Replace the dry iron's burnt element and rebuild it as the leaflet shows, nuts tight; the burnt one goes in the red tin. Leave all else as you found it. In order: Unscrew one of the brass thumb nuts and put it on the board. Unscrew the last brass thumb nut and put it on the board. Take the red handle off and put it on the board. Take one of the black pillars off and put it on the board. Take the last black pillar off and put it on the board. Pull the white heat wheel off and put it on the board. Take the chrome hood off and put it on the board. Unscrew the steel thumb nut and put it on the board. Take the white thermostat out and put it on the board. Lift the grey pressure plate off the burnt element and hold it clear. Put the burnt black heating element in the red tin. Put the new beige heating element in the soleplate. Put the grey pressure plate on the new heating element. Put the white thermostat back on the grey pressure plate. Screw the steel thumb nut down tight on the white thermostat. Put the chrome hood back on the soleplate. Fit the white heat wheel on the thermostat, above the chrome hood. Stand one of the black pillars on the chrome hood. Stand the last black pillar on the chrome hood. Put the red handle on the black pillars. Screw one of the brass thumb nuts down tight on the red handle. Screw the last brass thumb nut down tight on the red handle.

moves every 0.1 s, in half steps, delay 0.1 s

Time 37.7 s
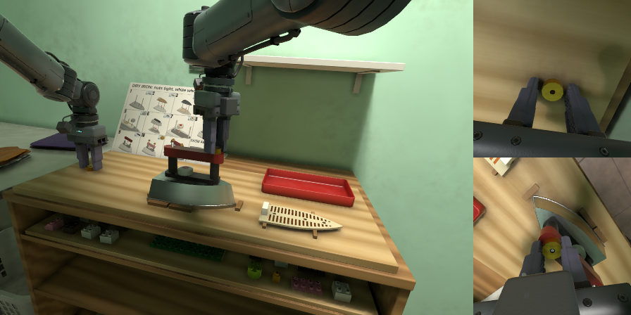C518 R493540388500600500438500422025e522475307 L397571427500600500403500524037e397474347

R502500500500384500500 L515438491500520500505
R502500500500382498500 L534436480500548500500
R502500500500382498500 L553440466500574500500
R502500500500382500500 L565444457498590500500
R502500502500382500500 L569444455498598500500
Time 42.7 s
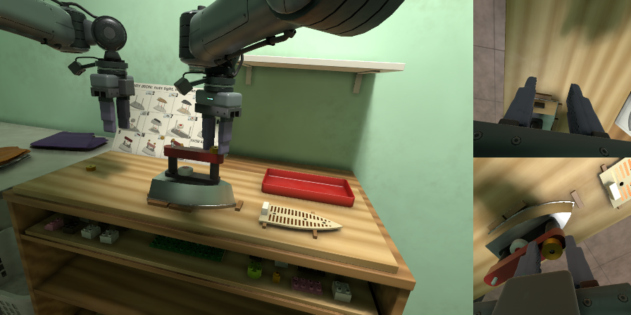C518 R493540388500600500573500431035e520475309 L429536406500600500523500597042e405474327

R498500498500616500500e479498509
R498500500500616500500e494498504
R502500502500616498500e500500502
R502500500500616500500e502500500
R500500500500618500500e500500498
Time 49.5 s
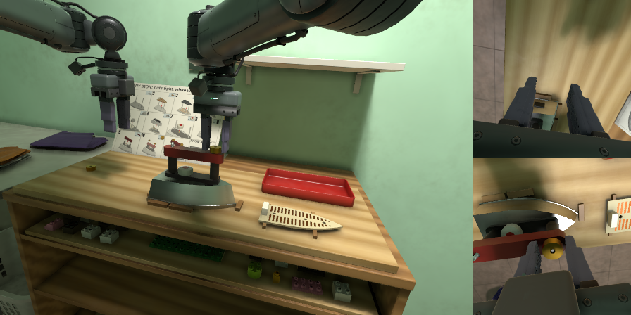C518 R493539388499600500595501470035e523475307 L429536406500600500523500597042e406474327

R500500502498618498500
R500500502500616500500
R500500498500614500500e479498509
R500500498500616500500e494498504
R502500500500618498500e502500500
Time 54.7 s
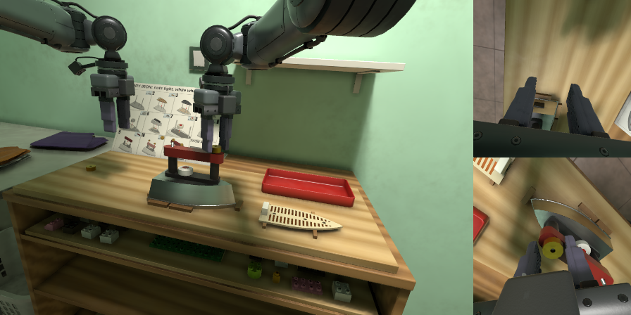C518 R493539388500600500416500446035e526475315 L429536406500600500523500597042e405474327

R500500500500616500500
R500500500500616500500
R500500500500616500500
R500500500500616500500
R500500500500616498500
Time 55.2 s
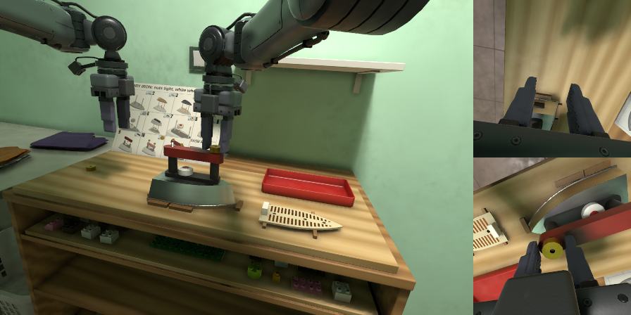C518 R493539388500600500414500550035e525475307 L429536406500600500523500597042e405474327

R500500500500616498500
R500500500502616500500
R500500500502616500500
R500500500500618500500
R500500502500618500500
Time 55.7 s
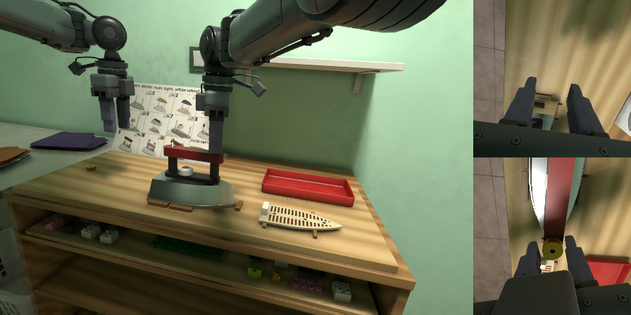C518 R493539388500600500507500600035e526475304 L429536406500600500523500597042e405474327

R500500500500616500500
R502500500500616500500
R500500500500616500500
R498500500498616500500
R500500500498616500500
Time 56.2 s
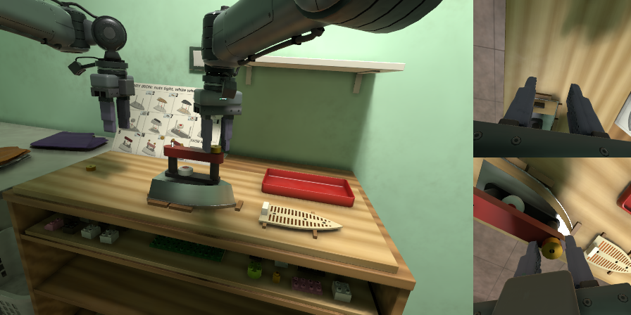C518 R493539388500600500593500536035e525475304 L429536406500600500523500597042e405474327

R500500502500616498500e486500523
R500500500500616498500
R500500500500616500500
R502500500500618500500
R500500500500616500500
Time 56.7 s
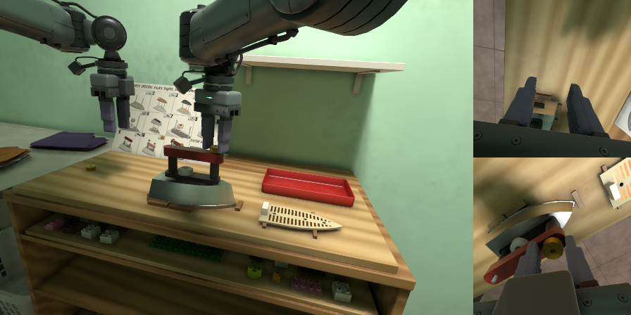C518 R493539388500600500573500432035e521475309 L429536406500600500523500597042e405474327

R500500500500616500500e485498515
R500500500498616500500e499500508
R502500500498616500500e504500504
R500500500500616500500e500498500
R498500500500618500500e500500498
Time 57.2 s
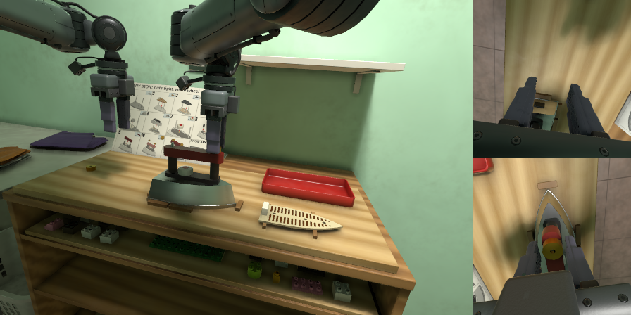C518 R493539388499600500471499404035e517475312 L429536406500600500523500597042e405474327

R500500500500618500500e500500500
R502500500500608498465e500500502
R500500500500568500500
R500500500500524500500
hold
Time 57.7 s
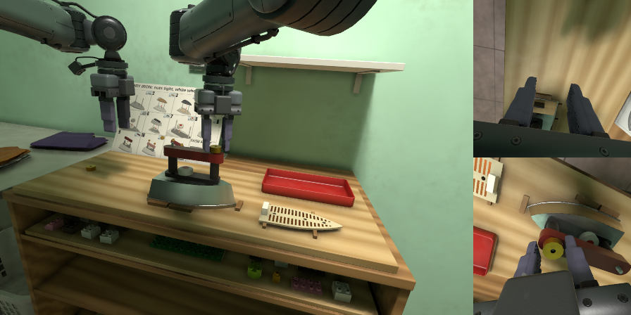C518 R493539388500600500405500469035e517474312 L429536406500600500523500597042e405474327

hold
R500500500500500500500
hold
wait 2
R500500500500450500500
R500500500500400500500
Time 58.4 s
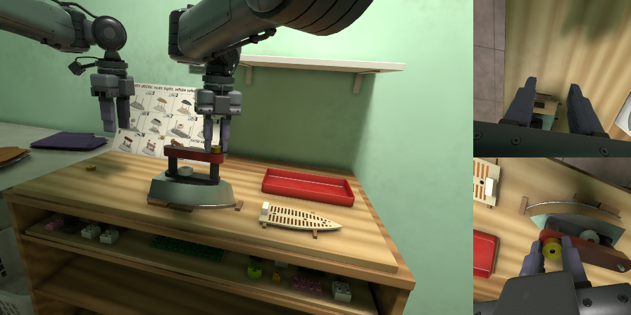C518 R493539388500600500404500471026e516474312 L429536406500600500523500597042e405474327

R500500500500384500500
R500500500500384500500
R500500500500382500500
R500500500500382500500
R500500500500382500500
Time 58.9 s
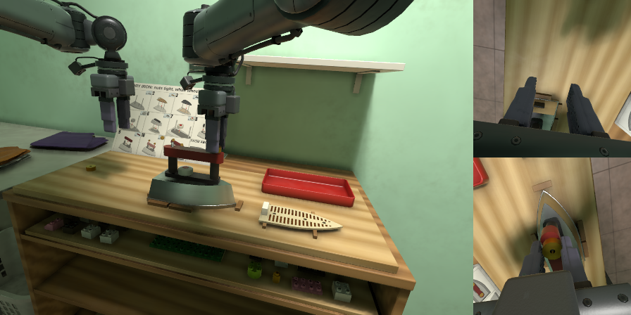C518 R493539388500600500477500403026e523475307 L429536406500600500523500597042e405474327

R500500500500384500500
R500500500500384500500
R500500500500384500500
R500500500500384500500
R500500500500382500500
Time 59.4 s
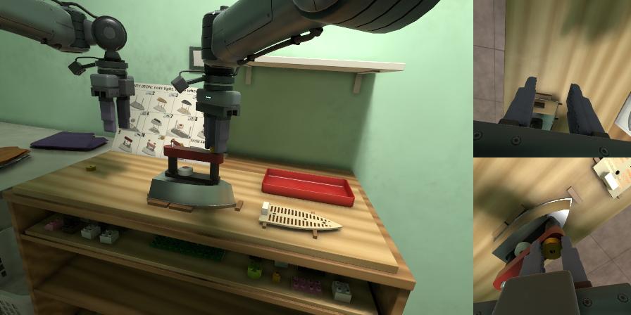C518 R493539388500600500577500437026e525475304 L429536406500600500523500597042e405474327

R500500500500382500500
R500500500500384500500
R500500500500384500500
R500500500500384500500
R500500500500384500500
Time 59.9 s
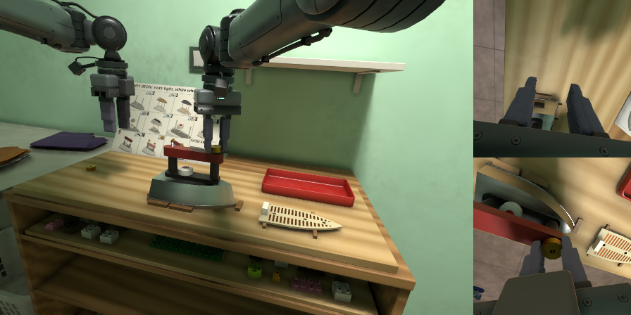C518 R493539388500600500585500553026e526475305 L429536406500600500523500597042e405474327

R500500500500384500500
R500500500500384500500
R500500500500384500500e498500530
R500500500500382500500
R500500500500382500500
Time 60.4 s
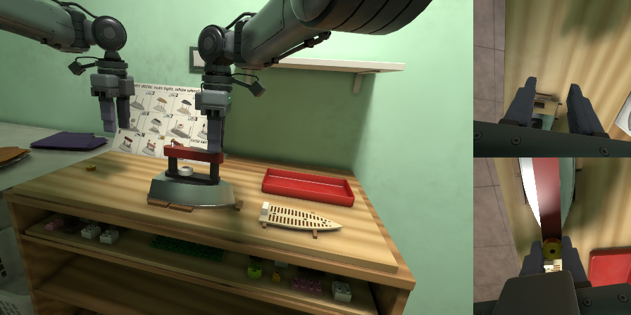C518 R493539388500600500501500600026e526475310 L429536406500600500523500597042e405474327

R500500500500384500500
R500500500500384500500e503498516
R500500500500384500500e498500500
R500500500500384500500e498500500
R500498500500384500500e496500500
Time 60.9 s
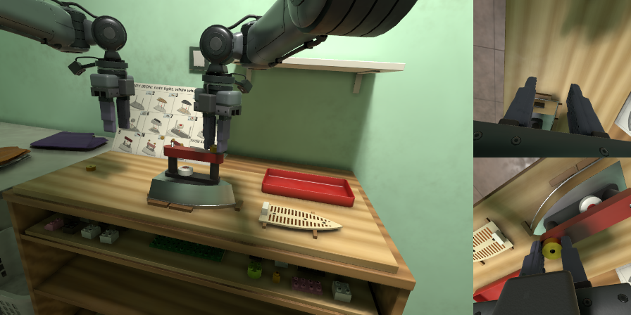C518 R493539388500600500410500544026e526475315 L429536406500600500523500597042e405474327

R500496500500382500500e494500496
R500496500500384500500e492500493
R500496500500396500500e494500500
R500498502500434500500
hold
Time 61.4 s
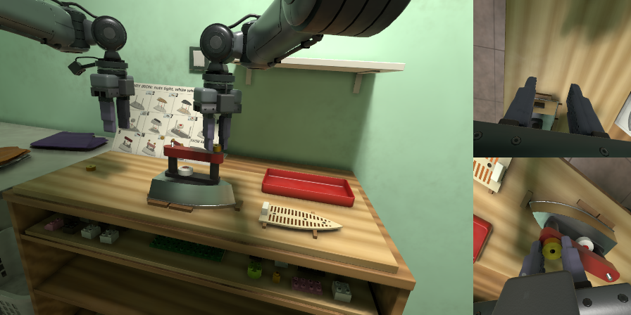C518 R493538388500600500422500437026e525475316 L429536406500600500523500597042e405474327

R500500500
hold
R500498500 L502500500
R498484500e473502484 L512498497
R500470500e450500472 L525498492500502502500
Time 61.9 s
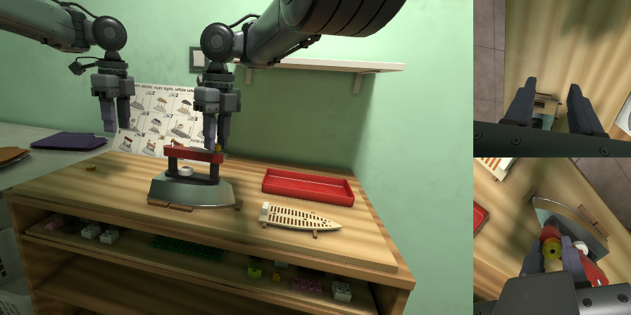C518 R493538388500600500425500434026e524475316 L430536406500600500523500597042e405474327

R502460500500504500500e438498473 L545496483
R510456501500510500500e442494474 L566496481500500500500
R530464498500532500500e462496471 L580494478
R552478496500556498500e488498471 L584494476
R577496496500578498500e512502473 L588496476
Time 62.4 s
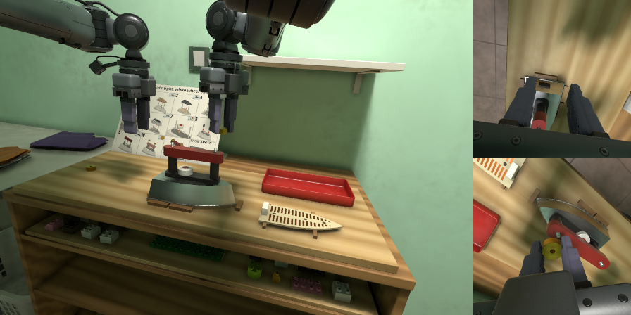C518 R498528388499600500414499449026e510474308 L446534401499600500524500597042e404474328

R590512497500596500500e530504474 L586496476
R594528497500600500500 L586496476
R590538497500598498500 L586500474
R588546496500596498500 L582500478
R588550496500596500500 L574500479
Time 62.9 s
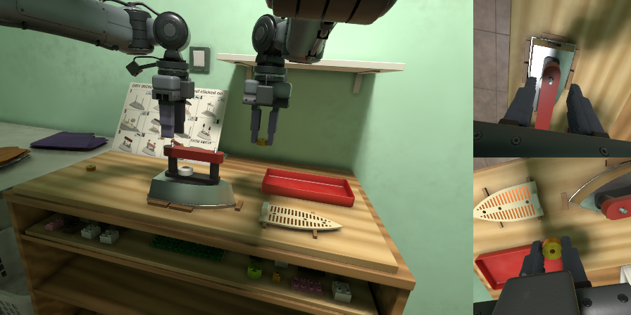C518 R522534386500600500407500536026e518474302 L469534394499600500524500597042e407475335

R586552496502594500500 L553500484
R585550496502592498500 L533500490
R586550496500594498500 L514500497
R586550498500592500500
R578546498500584500500
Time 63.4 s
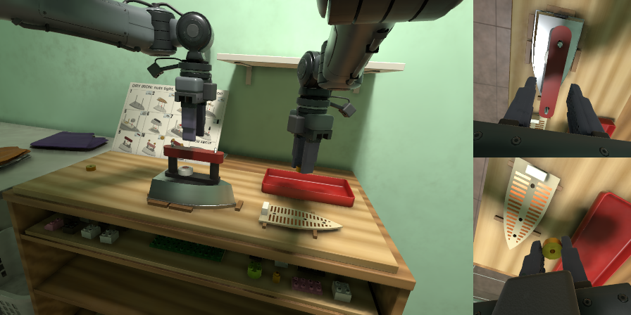C518 R546549385500600500471500596026e527475300 L480534391499600500524500597042e411475340

R566540497500574498500 L500500500
R548528497500554498500
R530516500500532498500
R512508501500514500500
hold
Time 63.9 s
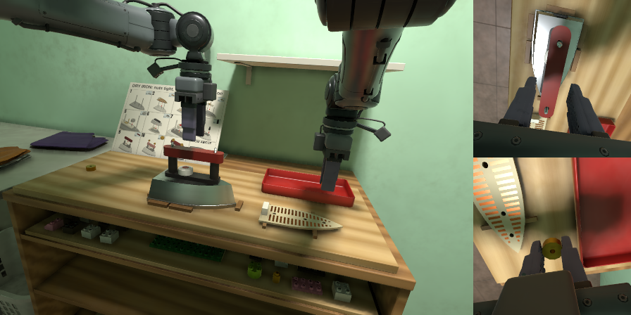C518 R560557385500600500524500597026e528475305 L480534391500600500524500597042e411475340

hold
hold
R498516500e498500504 L500514500500498500500
R498538500e503500510 L500530500
R496558502e513500517 L498544500
R500566502e518498523 L500550500
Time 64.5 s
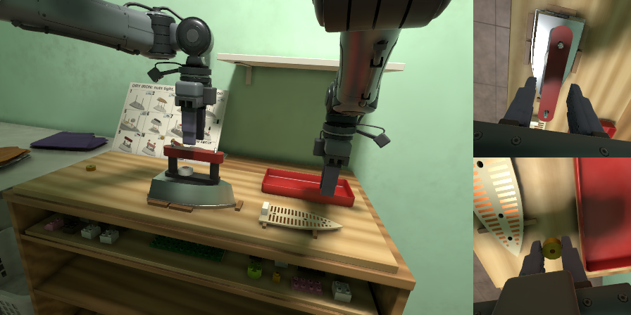C518 R560561384500600500524500597026e529475306 L480537391499600500523500597042e409475343

R502550500e513498519 L500540502
R500528500 L498522502
L500508500
R500502500
hold
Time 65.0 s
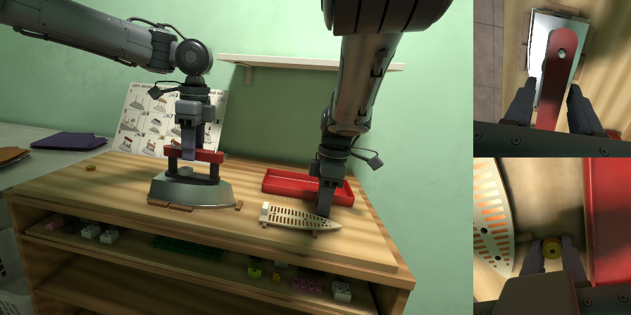C518 R560573385500600500524500597026e532475310 L480546391499600500523500597042e406474348

R500500502500500500511 L500500500500500500460
L500500498500500500460
L500500500500500500460
R500500500 L500500500
hold
L500500500500500500467
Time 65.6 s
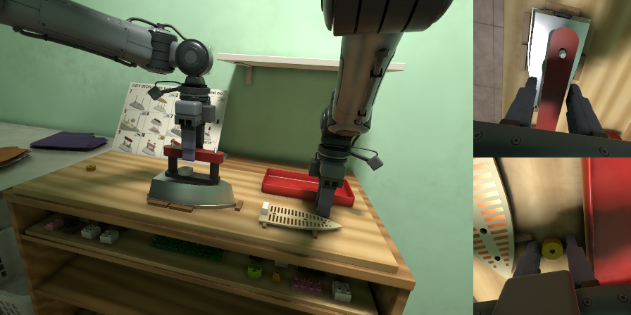C518 R560573385500600500524500597037e532475310 L480546391500600500523500597033e406474348

hold
L500500500
R500498500 L500498500
R500484500 L500484500
R498468500 L502466500
R488450501 L502450500
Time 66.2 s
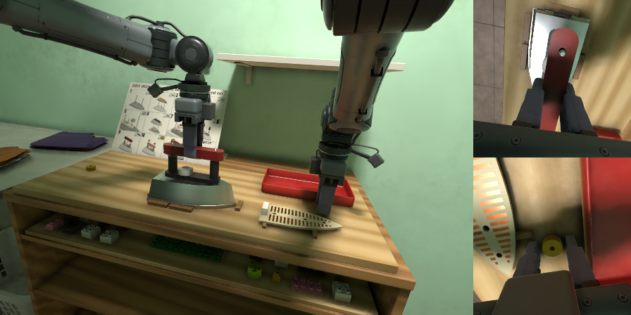C518 R560569385500600500524500597037e531475309 L480542391500600500523500597025e407475346

R474438500 L498440500
R450438502 L492442499
R426444503 L482450499500500500500
R412452504 L450466500
R408456503 L418480500e492496439
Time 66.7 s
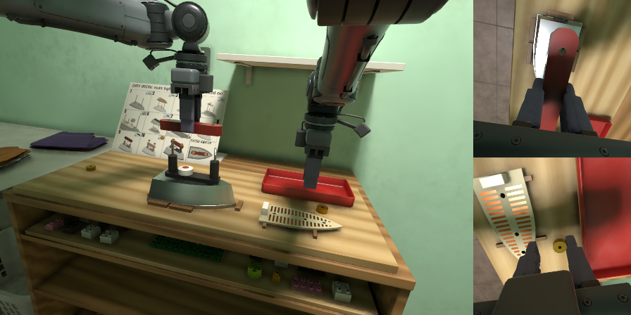C518 R547554385500600500524500597037e526475302 L477529391500600500523500597025e412475336

R408458503 L400490501e487494437
R410456503 L396498500
R410456503 L392504500
R410458503 L394512500
R410460503 L402532501
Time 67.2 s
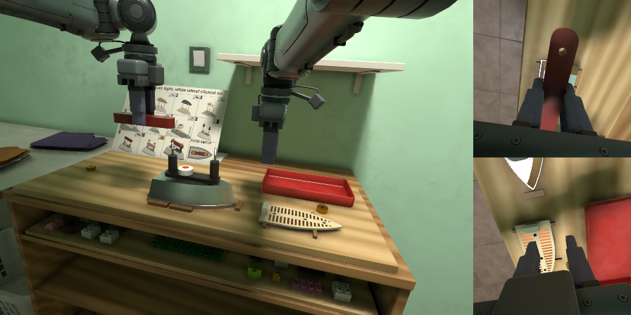C518 R522542386500600500524500597037e525474297 L448528391500600500523500597025e408473319

R409462505 L410552501
R407470505 L420568500500502500500
R412482504 L430578501
R432490503 L434582501
R456496503 L438580499
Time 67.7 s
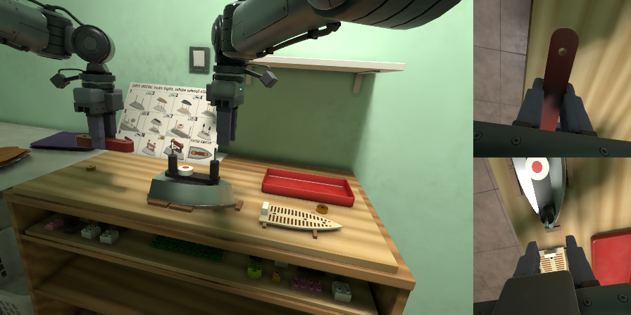C518 R497534387500600500524500597037e527475301 L426545391500600500524500597025e388471320

R480500501 L456562499
L472538500
L488518501
hold
hold
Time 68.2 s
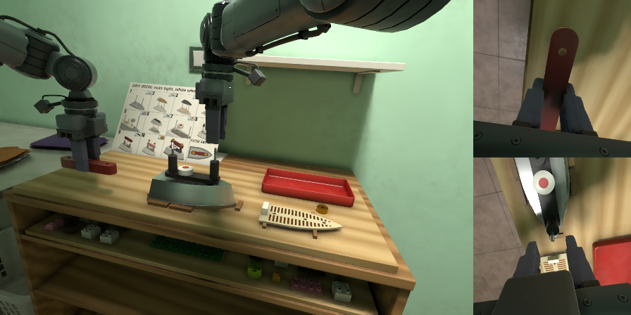C518 R493534388500600500524500597037e526475303 L416557391500600500524500597025e372467326

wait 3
L502498500
hold
hold
L500500500
hold
R500502502 L500502500
R500514502 L500510500500500502500
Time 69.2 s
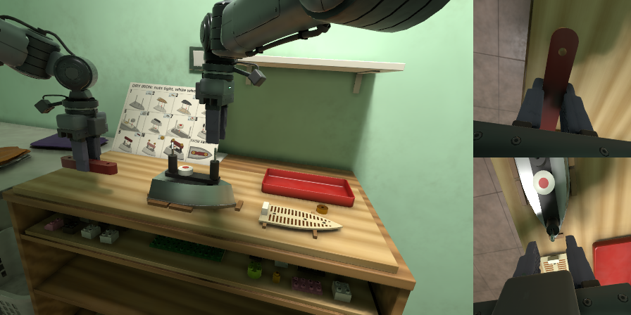C518 R493534388500600500524500597037e526475303 L417558391500600500524500597025e372467327

R500530502 L498522500
R500554500 L498540500502498502500
R498574500 L500554500502498504500
R500574500 L500552500
R502560502 L500540500
